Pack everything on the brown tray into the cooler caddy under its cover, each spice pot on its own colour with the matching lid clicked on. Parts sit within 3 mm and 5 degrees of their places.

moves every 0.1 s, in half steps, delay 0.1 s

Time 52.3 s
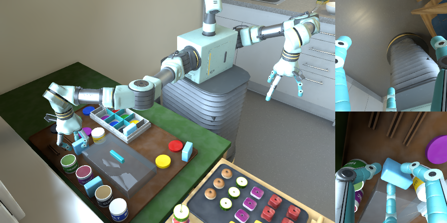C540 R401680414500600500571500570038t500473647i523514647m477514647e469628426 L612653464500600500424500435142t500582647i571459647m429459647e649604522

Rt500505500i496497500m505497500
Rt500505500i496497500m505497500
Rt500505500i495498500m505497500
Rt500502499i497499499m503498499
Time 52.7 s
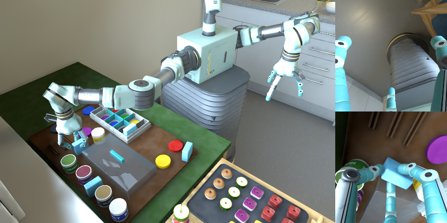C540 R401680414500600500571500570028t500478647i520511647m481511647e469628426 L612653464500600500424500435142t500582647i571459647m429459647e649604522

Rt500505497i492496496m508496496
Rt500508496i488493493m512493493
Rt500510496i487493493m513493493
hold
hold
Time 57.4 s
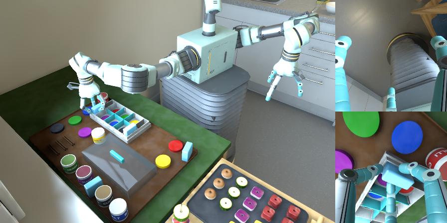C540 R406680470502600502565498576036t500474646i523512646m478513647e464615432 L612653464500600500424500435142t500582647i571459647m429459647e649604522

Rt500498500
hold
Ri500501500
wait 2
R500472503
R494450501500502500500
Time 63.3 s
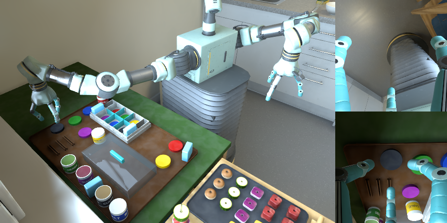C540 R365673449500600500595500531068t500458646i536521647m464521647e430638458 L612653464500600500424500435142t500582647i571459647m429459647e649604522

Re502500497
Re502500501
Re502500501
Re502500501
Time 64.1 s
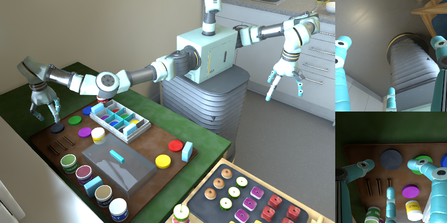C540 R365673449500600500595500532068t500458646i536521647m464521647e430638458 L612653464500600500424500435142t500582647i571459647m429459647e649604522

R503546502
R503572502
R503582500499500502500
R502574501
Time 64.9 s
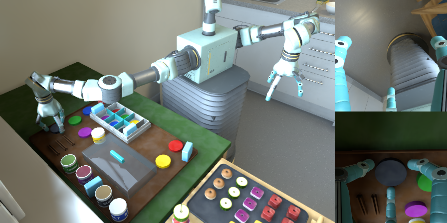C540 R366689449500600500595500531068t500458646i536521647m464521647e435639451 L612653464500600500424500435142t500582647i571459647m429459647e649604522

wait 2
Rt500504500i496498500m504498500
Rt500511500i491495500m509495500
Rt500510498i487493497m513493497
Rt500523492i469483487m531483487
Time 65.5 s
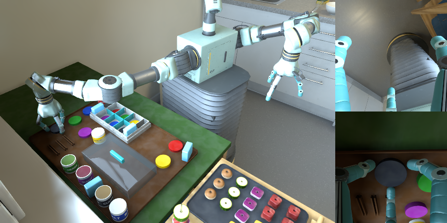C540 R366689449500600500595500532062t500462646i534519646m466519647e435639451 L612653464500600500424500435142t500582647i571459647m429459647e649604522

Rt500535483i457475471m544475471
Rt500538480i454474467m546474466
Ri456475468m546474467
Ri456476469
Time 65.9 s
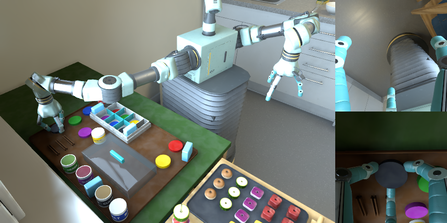C540 R366690449500600500595500532051t500467645i529516645m470517645e435639451 L612653464500600500424500435142t500582647i571459647m429459647e649604522

hold
Rt500536481m545474467
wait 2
R500476503
R500450503
R500418503
R500396503
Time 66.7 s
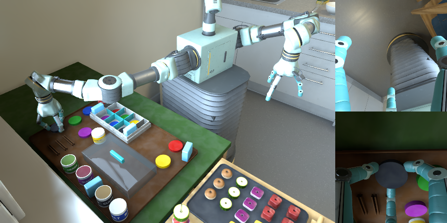C540 R366688449500600500595500531051t500467645i529516645m470517645e435639451 L612653463500600500424500435142t500582647i571459647m429459647e649604522

R500398503
R500412503i455477468m545473467
R502440501
hold
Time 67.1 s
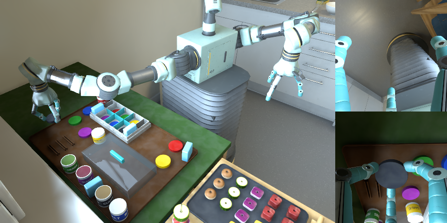C540 R366673449499600500595500532051t500467645i529516645m470517645e431638457 L612653464500600500424500435142t500582647i571459647m429459647e650604522

R502484501
hold
hold
hold
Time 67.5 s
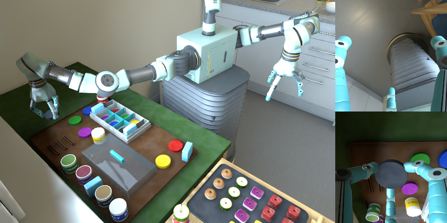C540 R366669449500600500595500532051t500467645i529517645m470517645e429638459 L612653464500600500424500435142t500582647i571459647m429459647e649604522

B500499500
B504492500
B509482500
B512476500
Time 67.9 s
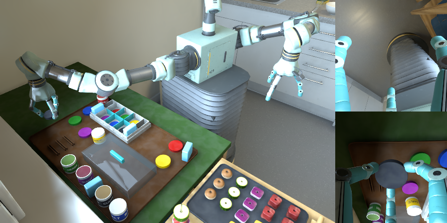C540 R365668448499600499595501531051t500467645i529517645m470517645e429638458 L611652463500600500424500435142t500582647i571459647m429459647e649604521

B510480500
hold
hold
hold
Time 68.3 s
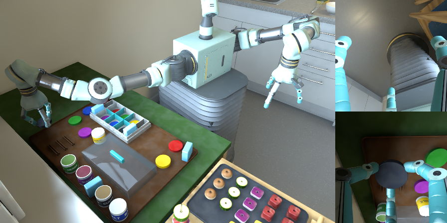C540 R361671439500600500595500532051t500467645i529517645m470517645e425638450 L607653453500600501424501436142t500582647i571459647m429459647e645604513

hold
hold
hold
hold
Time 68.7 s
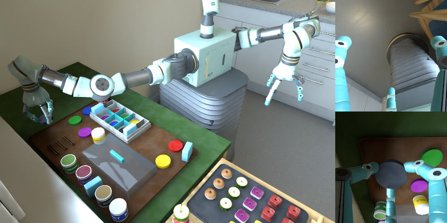C540 R362669441500600500595501532051t500467645i529517645m470517645e426638451 L608653455500600500424500435142t500582647i571459647m429459647e646604514

hold
hold
hold
hold
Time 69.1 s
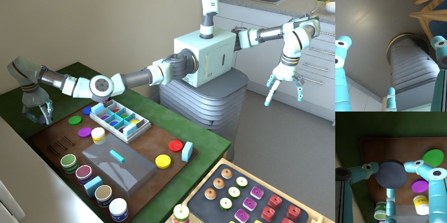C540 R362669441500600500595501531051t500467645i529517645m470517645e426638451 L608653455500600500424500435142t500582647i571459647m429459647e646604514

hold
R517498487500502500500
R535496469500506500500
R560498442500508500500
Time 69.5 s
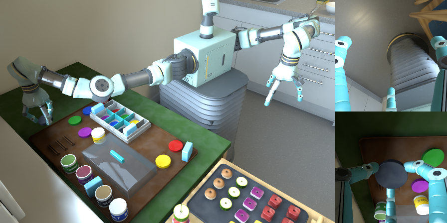C540 R363669440500600500595500531051t500467645i529517645m470517645e426638450 L608653455500600500424500435142t500582647i571459647m429459647e646604514

R577498423500510500500
R590498408500510500500e604466393
R597498402498512499500e607470402
R601498400495512496500
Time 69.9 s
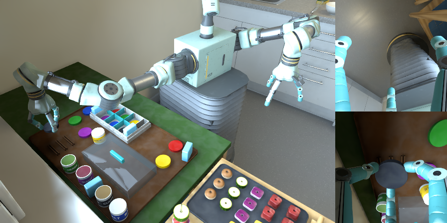C540 R374670428499600499596501526051t500467645i529517645m470517645e437636436 L608653455500600500424500435142t500582647i571459647m429459647e646604514

R601500400492514497500
R602500399491514496500
R602502399489514494500e597492442
R603502397489514494500
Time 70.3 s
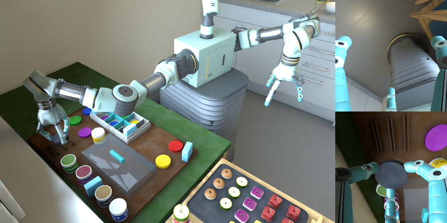C540 R390670412501600495598500519051t500467645i529517645m470517645e453633424 L608653455500600500424500435142t500582647i571459647m429459647e646604514

R603500397486514495500
R603500397488516496500
R602500399486516495500e590508465
R602500399488516496500
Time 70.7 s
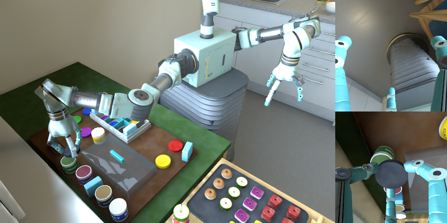C540 R405670396502599489599499511051t500467645i529517645m470517645e468633416 L608653455500600500424500435142t500582647i571459647m429459647e646604514

R602500399488514496500
R602500399488512496500e581516478
R602500399486512495500
R599500399485512497500
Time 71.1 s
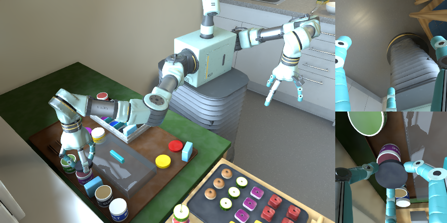C540 R421671380503598483600498504051t500467645i529517645m470517645e481634412 L608653455500600500424500435142t500582647i571459647m429459647e646604514

R596500404487512498500
R582504419491510498500
R566508437496508499500
R540506462
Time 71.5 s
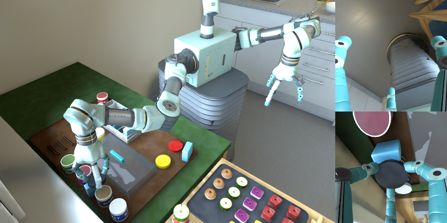C540 R435672365503597477600497498051t500467645i529517645m470517645e490639410 L608653455500600500424500435142t500582647i571459647m429459647e646604514

R521502481498504499500
hold
hold
hold
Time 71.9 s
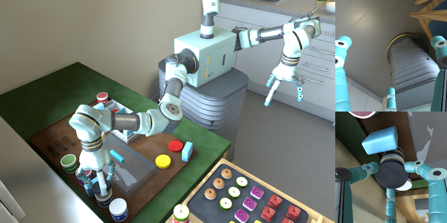C540 R439673361503597476600496496051t500467645i529517645m470517645e492641410 L608653455500600500424500435142t500582647i571459647m429459647e646603514

hold
R502506504499500504500
R502514507498500509500
R502520507499500512500
R504520505
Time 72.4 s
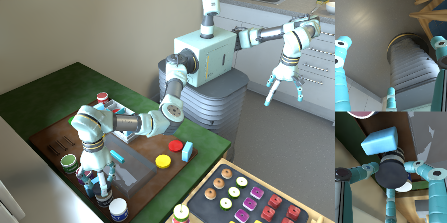C540 R439674361500597476600498496051t500467645i529517645m470517645e493643409 L608653455500600500424500435142t500582647i571459647m429459647e646603514

R502514501
R500506500
R500502497503500500500
R501500496506500499500
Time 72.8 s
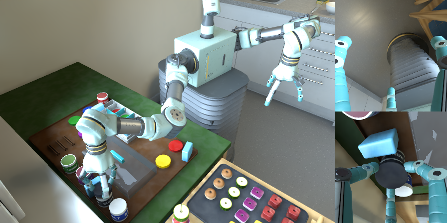C540 R439677361498597476600501496051t500467645i529517645m470517645e495647409 L608653455500600500424500435142t500582647i571459647m429459647e646604514

R502502494510500500500
R502504494516500502500
R501506496522500504500
R502506497526502502500
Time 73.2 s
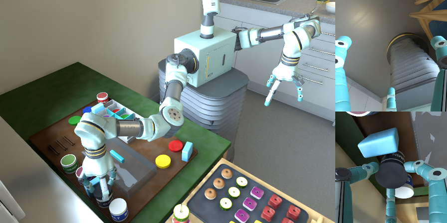C540 R439678360497598481600502496051t500467645i529517645m470517645e493647410 L608653455500600500424500435142t500582647i571459647m429459647e646603514

R501504496528500503500
R502506497528500503500
R500512500
R500520503512500501500
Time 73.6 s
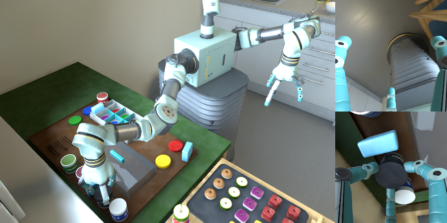C540 R440679359496600496600504496051t500467645i529517645m470517645e488644410 L608653455500600500424500435142t500582647i571459647m429459647e646604514

R499526504i456476469m545473466
R500532503
hold
R499526502i457475470m547475468
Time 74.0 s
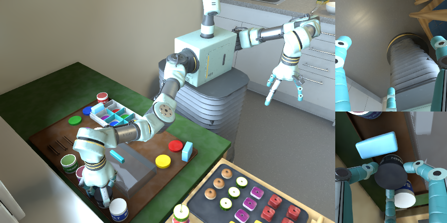C540 R440680359495600499600505496051t500467645i528516644m469516645e485643411 L609653456500600500424500435142t500582647i571459647m429459647e646603514

R499512502
R500496500
R499478502
R500464503
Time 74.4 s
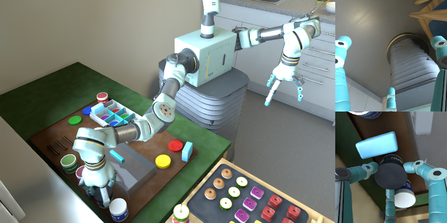C540 R440680359495600499600504496051t500467645i528516644m469516645e485643411 L608653455500600500424500435142t500582647i571459647m429459647e646604513

R499462504
Ri456476468m545474468
hold
hold
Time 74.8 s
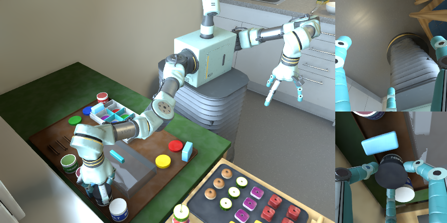C540 R439676359495600499600505496051t500467645i529516645m470517645e485639411 L608653455500600500424500435142t500582647i571459647m429459647e646603514

hold
hold
R502452504t500531486i460479475m540476475
R503414510t500526490i466483482m534479482
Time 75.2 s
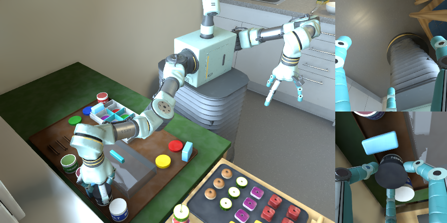C540 R439676359495600500600505496051t500467645i529516645m470517645e484639411 L608653455500600500424500435142t500582647i571459647m429459647e646603514

R503396537499506502500t500520494i473486488m527483488e520428503
R503408570499510502500t500515496i478489492m523487492e561434498
R506436604500516500500t500513496i482490493m521489493e594450494
R510464629501520498500t500512497i484492495m519490494
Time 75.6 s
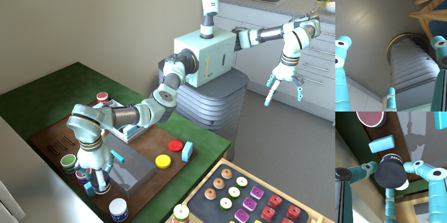C540 R439662364495600499600505493053t500466646i528517645m468516646e487630411 L608653455500600500424500435142t500582647i571459647m429459647e646604514

R508486648503524500500t500511497i485492495m518491494
R510498659503528500500i486493496m517492495
R510500662503530500500t500511497m516492495
R512500663503532500500t500509497i488494496m514493496
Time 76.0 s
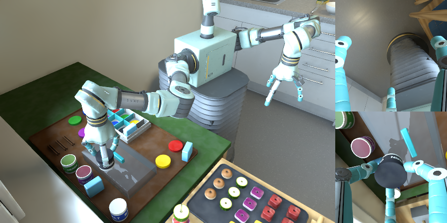C540 R440659385495600499598505481053t500465646i529517645m468516646e502625411 L608653455500600500424500435142t500582647i571459647m429459647e646603514

R512498663503532500500t500509498
R509498663503532500500
R509498663503532500500
R510498662501532498500
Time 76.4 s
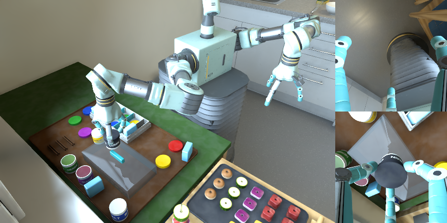C540 R441659409495600500593505464054t500465646i529516646m468516646e510623411 L608653455500600500424500435142t500582647i571459647m429459647e646603514

R510500659501530498500
R508502658500530500500
R508512638502526501500
R506524606502524501500
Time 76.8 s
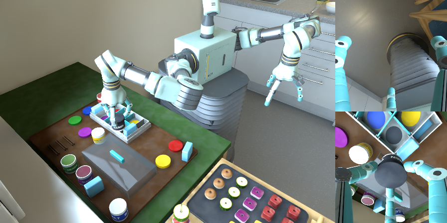C540 R442660433496600501586504450054t500465646i529516646m468516646e509619412 L608653455500600500424500435142t500582647i571459647m429459647e646603514

R505526571503518500500
hold
hold
hold
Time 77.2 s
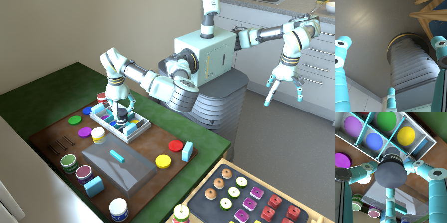C540 R443664444496600502582504442054t500465646i529516646m468516646e505620412 L608653455500600500424500435142t500582647i571459647m429459647e646604514

hold
R499498504
hold
R499502502503500500500i487493496m513492496
R499510502507500500500
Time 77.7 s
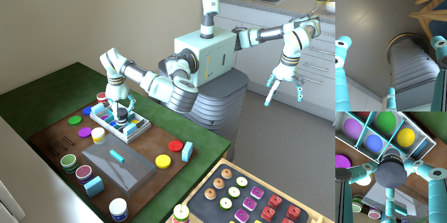C540 R443664444496600502581505442054t500465646i529516646m468516646e505620412 L608653455500600500424500435142t500582647i571459647m429459647e646604514

R499530502509500502500
R499558502
R499570502
R500570503
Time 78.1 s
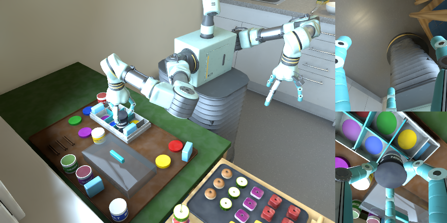C540 R443670444495600506581507442054t500465646i529516646m468516646e505625411 L608653455500600500424500435142t500582647i571459647m429459647e646604514

R500550503
R500528503
hold
hold
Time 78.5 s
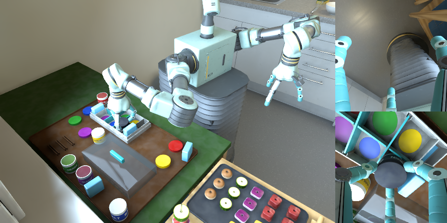C540 R443678444495600507581508442054t500465646i529516646m468516646e505634409 L608653455500600500424500435142t500582647i571459647m429459647e646604514

hold
R500498503
R502500501
R502500501498500499500
R502500501
Rt500507498i491495497m510494497
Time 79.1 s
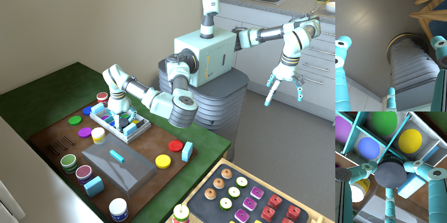C540 R443678444495600507581507442054t500465646i529516646m468516646e505634409 L608653455500600500424500435142t500582647i571459647m429459647e646604514

Rt500502499i497498499m503498499
R500498500t500499500i501500500m499500500
Rt500498500i502501500m498501500
R498496499t500499500i500501500m499501500
R497492500t500499500i501501500m499501500
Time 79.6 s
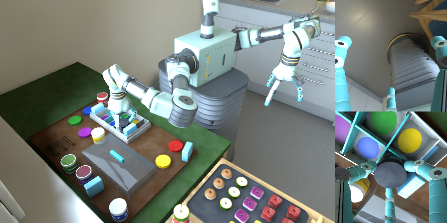C540 R443678444496600506581507442057t500463646i531517646m467516646e505634409 L608653455500600500424500435142t500582647i571459647m429459647e646604514

R499488502t500497500i502502500m498501500
Rm498501500
Rt500498500
hold
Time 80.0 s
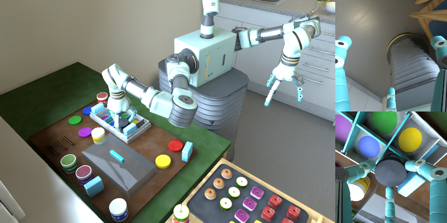C540 R443678444496600506581507442062t500460646i533518646m465517646e505633409 L608653455500600500424500435142t500582647i571459647m429459647e646604514

hold
R500482503e502496501
R506466499500502500500
R531460488500514500500i501500500
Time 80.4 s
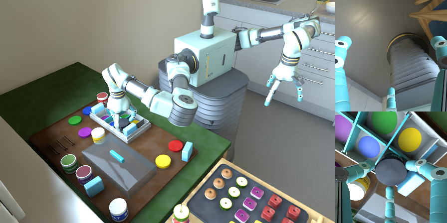C540 R443677444496600506581507442063t500460646i533519646m464518646e505633409 L608653455500600500424500435142t500582647i571459647m429459647e646604514

R563462472500528500500i501501500m500502500
R594474457500542500500
R612484449498552499500t500503501i499500501m503501501
R622492446497560498500t500503500i496498500m505499500
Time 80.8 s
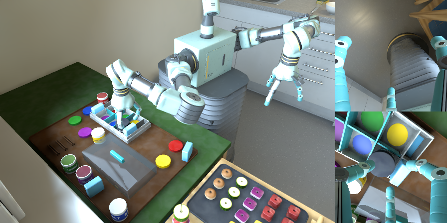C540 R450672440496600506574507433064t500460646i534519646m465519646e513632410 L608653455500600500424500435142t500582647i571459647m429459647e646604514

R626496444494566498500i498499500m503500500
R626496444494570498500t500502500i498499500m502499500
R627498442494574498500t500506499i494497499m506496499e629530548
R627498442496576499500t500505500i497498500m504498500e631516559
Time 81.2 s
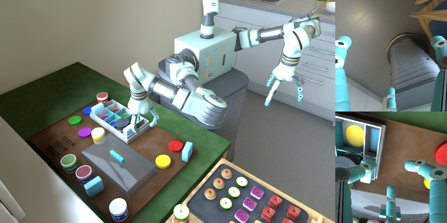C540 R469671431499600505549505413058t500463646i532518646m468519646e533637414 L608653455500600500424500435142t500582647i571459647m429459647e646604514

R627498442496576499500t500505500i497498500m504498500e629506568
R629498443496576499500t500504501i497498501m503498501e626504575
R629496443494574501500e613504579
R625498445494570501500t500503499i497498499m503498499e607506581
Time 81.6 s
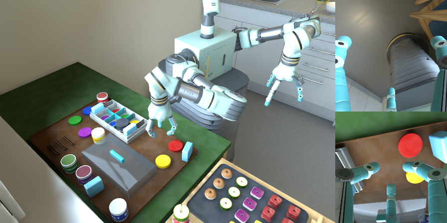C540 R488671422500600503511503401048t500469647i528516646m473516646e552639424 L608653455500600500424500435142t500582647i571459647m429459647e646604514

R618500448494566501500t500507498i492495498m509495497e590510576
R599506456494558501500t500501500i499500500m501500500e570516564
R577510467497550500500t500499501e550524547
R549508481498536499500e529518529
